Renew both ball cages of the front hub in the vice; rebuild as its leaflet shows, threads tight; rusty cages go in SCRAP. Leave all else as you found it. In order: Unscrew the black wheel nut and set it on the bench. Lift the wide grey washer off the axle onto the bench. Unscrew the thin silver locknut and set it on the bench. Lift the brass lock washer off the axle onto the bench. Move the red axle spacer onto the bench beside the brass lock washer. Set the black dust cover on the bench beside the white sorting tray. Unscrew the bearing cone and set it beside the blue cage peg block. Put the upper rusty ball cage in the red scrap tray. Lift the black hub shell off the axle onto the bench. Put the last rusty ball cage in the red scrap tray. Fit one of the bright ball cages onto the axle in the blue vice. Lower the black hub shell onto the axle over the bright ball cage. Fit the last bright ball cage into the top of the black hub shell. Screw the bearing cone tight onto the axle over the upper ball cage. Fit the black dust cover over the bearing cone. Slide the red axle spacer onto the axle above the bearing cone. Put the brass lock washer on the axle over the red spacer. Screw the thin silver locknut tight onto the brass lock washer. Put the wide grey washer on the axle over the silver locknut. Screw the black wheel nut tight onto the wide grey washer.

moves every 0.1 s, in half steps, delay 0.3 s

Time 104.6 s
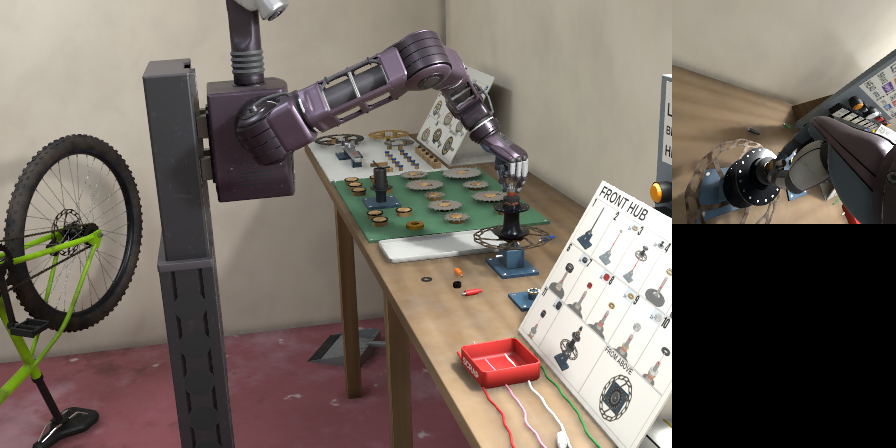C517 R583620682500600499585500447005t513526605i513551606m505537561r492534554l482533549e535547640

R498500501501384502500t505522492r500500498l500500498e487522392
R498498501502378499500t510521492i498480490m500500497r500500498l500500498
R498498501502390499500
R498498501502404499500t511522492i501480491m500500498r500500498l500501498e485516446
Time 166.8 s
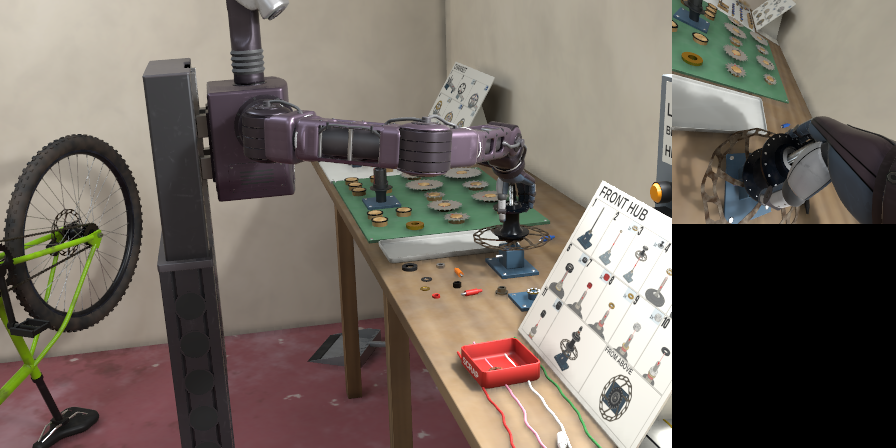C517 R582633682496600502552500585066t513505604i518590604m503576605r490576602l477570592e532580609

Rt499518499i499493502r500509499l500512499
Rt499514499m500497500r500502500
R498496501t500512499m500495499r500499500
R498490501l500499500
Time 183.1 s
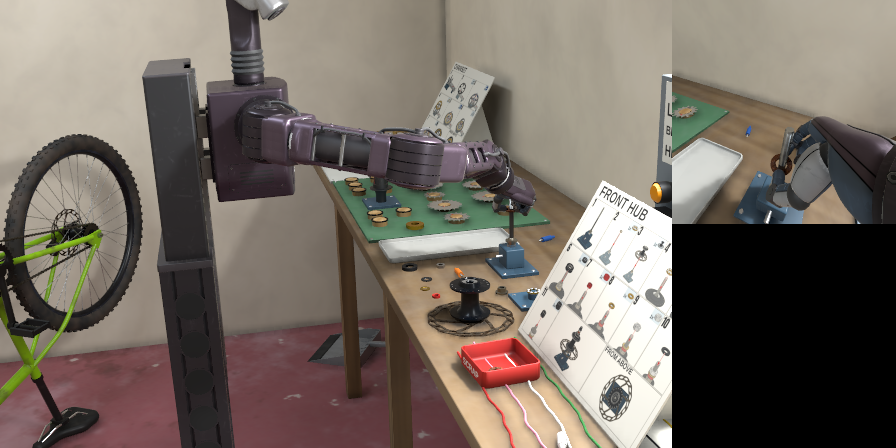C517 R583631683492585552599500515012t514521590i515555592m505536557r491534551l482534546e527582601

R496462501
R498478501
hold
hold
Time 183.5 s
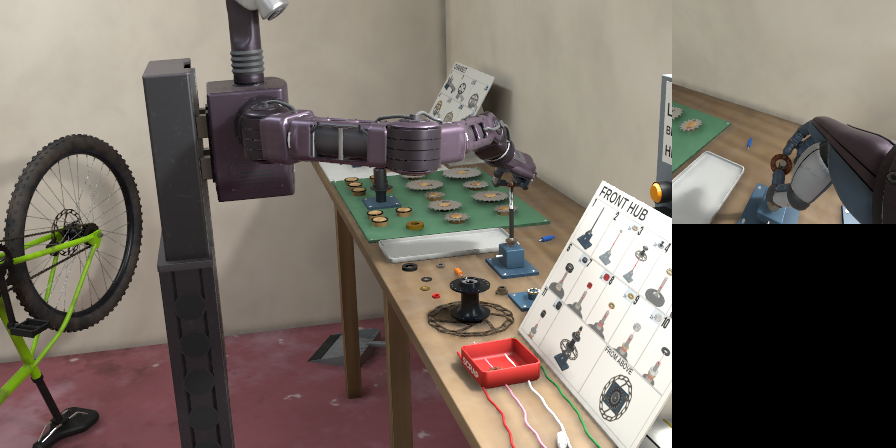C517 R583618683492585552599500515012t514521590i515555592m505536557r491534551l482534546e527576600

hold
R495492491500502500500e492490490
R491484474498504501500
R484484442494506502500
R478492414492508503500
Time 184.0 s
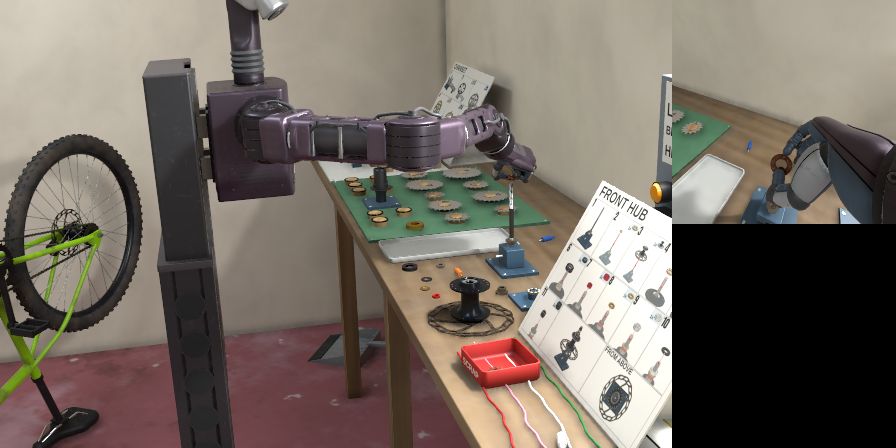C517 R583616683492585552599500515012t514521590i515555592m505536557r491534551l482534546e526575600

R472496391490512501500
R468500380486516503500
R469502375484520503500
R469506375482520504500t500502499
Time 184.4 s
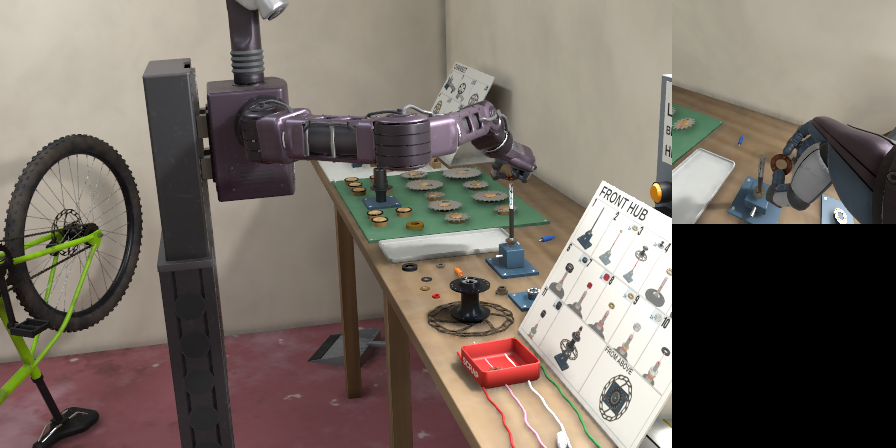C517 R581613672494586550599501511012t514521590i515555592m505536557r491534551l482534546e520573593

R469508377480522505500i500495498m500501499r500501499
R469510377480522505500t501504499l500501499
R471514375479524505500i501494498m500501498r500501498
R471518377479524505500
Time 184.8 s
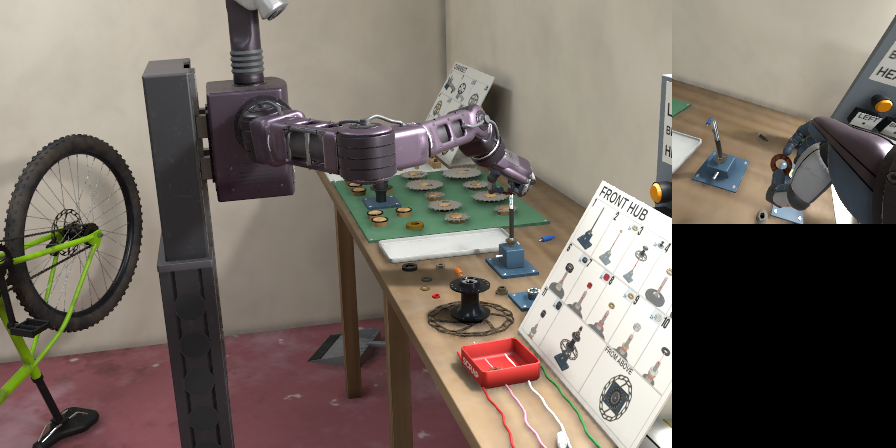C517 R575614646498591542600503497012t514521591i515555592m505536557r491534551l482534546e505574580

R471522377478524504500l500500499
R470528379478524504500m500500499
R470534379479524505500
R472542385480524505500i500495498
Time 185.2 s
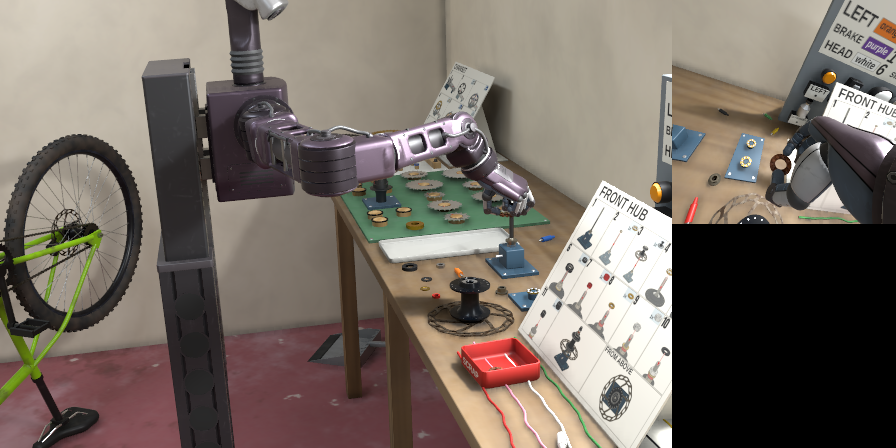C517 R569617620501596529598505480013t515521591i515555592m505538555r492535549l482535545e490576573

R475552388482522504500
R475564394482520504500e466512495
R479576410484518503500t500504498
R483584428486516503500
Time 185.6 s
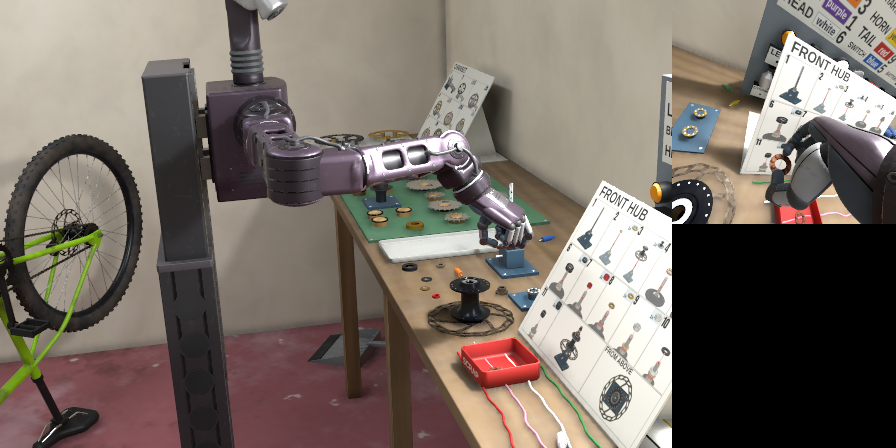C517 R563624595502599515593504464013t515521591i515555592m505538554r492535549l481534544e478577569

R489582451490512501500
R495574474492510501500
R497556491494506500500
R499536498
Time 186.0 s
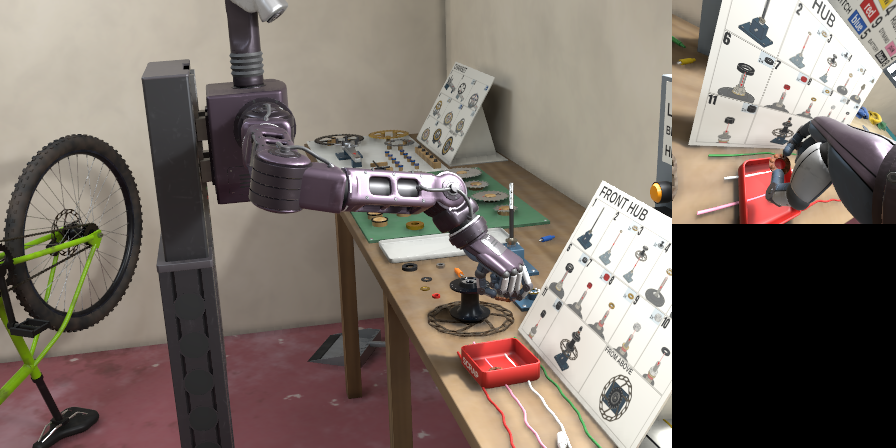C517 R559640575500600505587502451012t515521591i514555592m505538554r492535549l481534544e474579568

R499516503t500503498
R499504503t500501499i501496499m500500501
Rr500500501l501500501
Rt499501499m500499502
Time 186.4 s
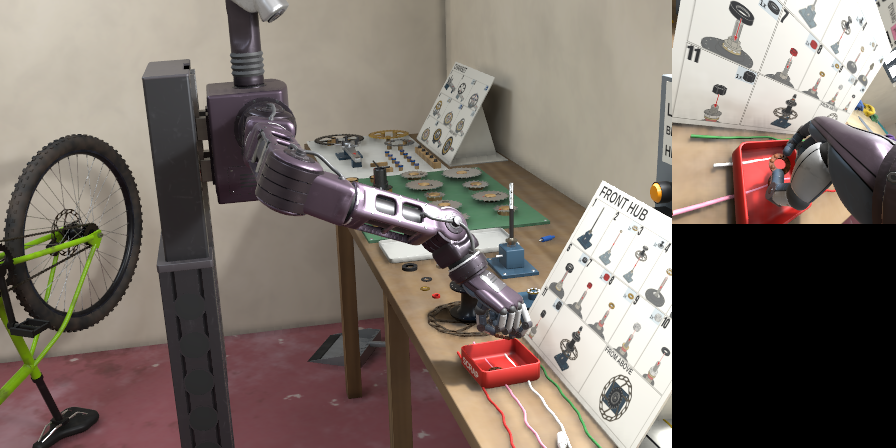C517 R558652571500600501585500447012t515521591i514555592m505538554r492535549l481534544e477580569

Ri500496498r500500502l501499502
R501506502
R502516499498502501500
R502528499
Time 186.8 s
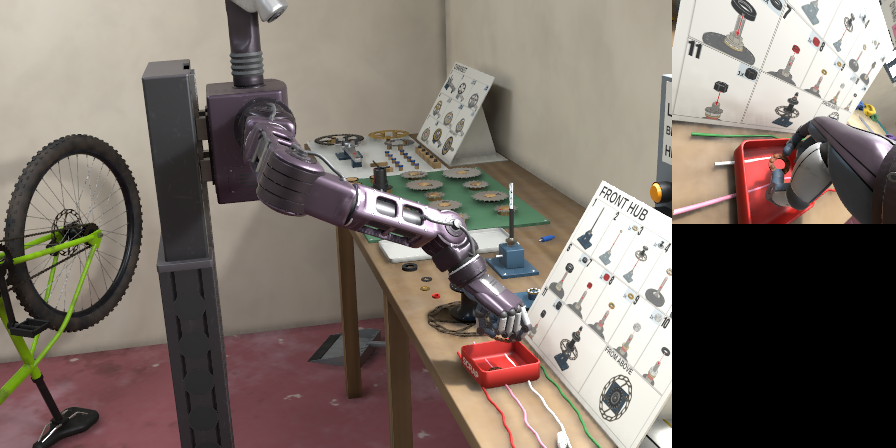C517 R558653571500600500585500447012t515521591i515555592m505537555r492535549l482534545e477580569

R503534501
R501534502
R499530503
R499522503i500498499
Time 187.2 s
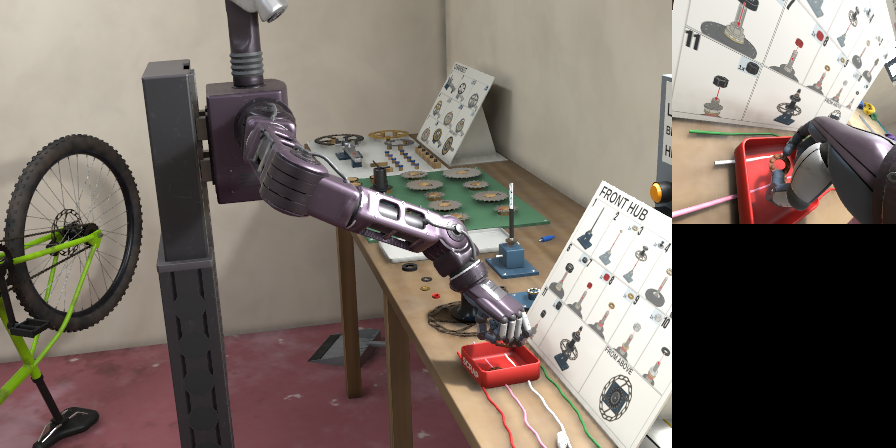C517 R558656570500600500585500447012t515521591i514555592m505537556r492535551l482533546e479581569

R501508502499498498500t500501500i500499500
R501500502t500498500i500502500
Rt500495500i500504500
Ri499506500
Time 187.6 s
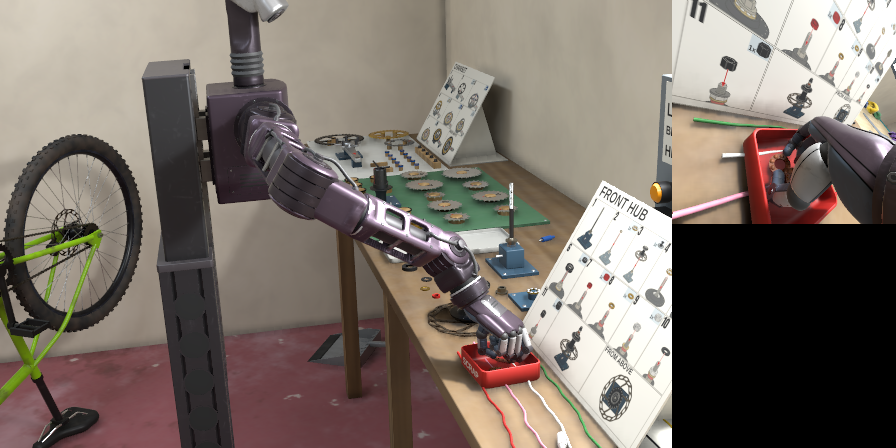C517 R558662570500600500585500447012t514521591i514555592m505537556r492535551l482533546e482582570

Rt499499500m500500503r500500502l500500501
Rm500500504r500499503l500500502
R498496501m500500505r500498503l500500502
R499484503i500500499r500499503
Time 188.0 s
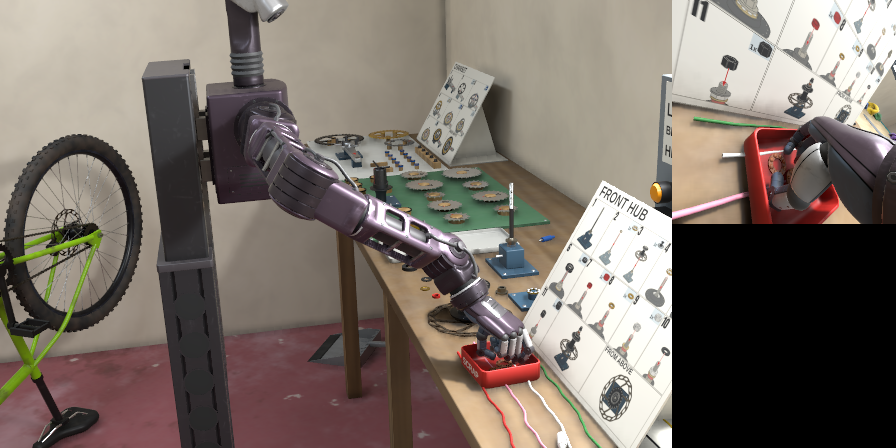C517 R558662570500600500585500448018t514517591i514558592m505537556r492535551l482533546e482582570

R499464503l500500501
R501434502504496501500m500500501l500500501
R502408506506492500500t500496499i500504500l500500501
R507398519510486499500
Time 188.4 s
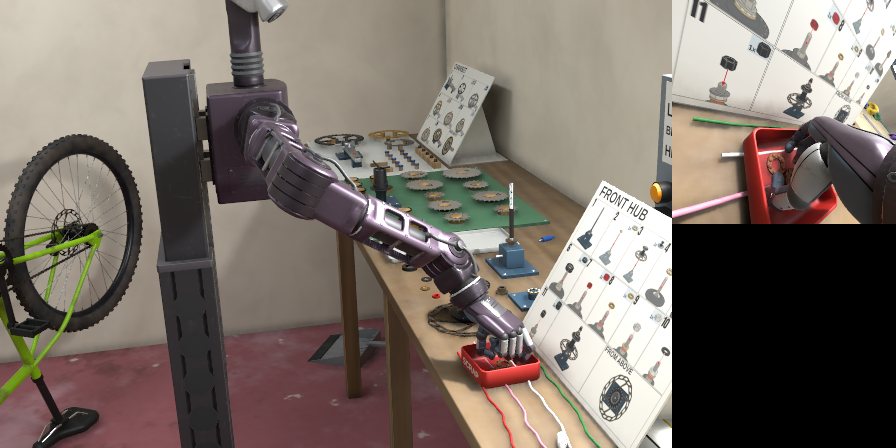C517 R558661570500600500585500448018t513518591i514561592m505536561r492533554l482533548e481582570

R513406538514484497500
R524428562516480497500t500499500
R536452583518478496500
R543478604522474496500
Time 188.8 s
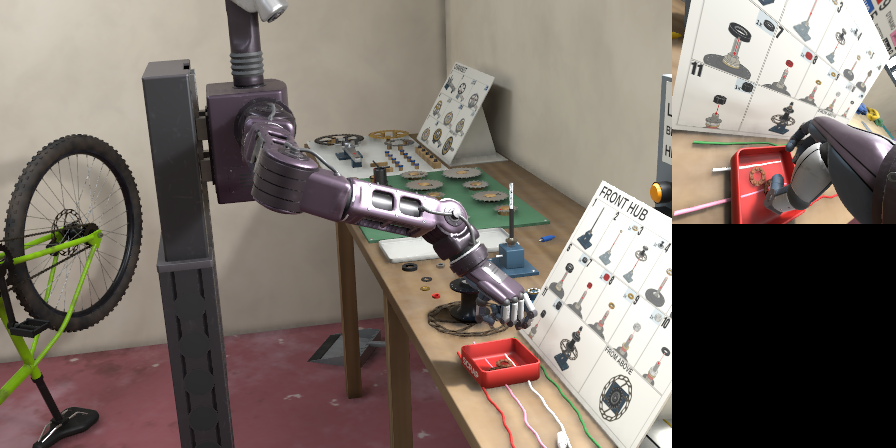C517 R559645572501600504588501452022t514516590i514563591m505536562r492534555l482533549e475579569

R549492614524472496500
R548498619524470496500
R548500619526470495500
R548502619526470495500
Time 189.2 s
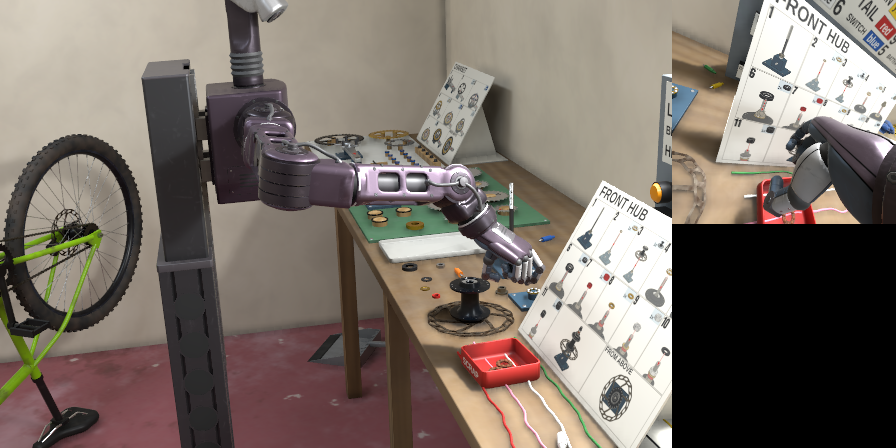C517 R565634588502599517594504467023t514515590i514564591m505536562r492534555l482533549e478579569

R548504617525472493500e571506528
R546514613523472494500e573504533
R541528598520476495500e566514536
R531556576518480496500
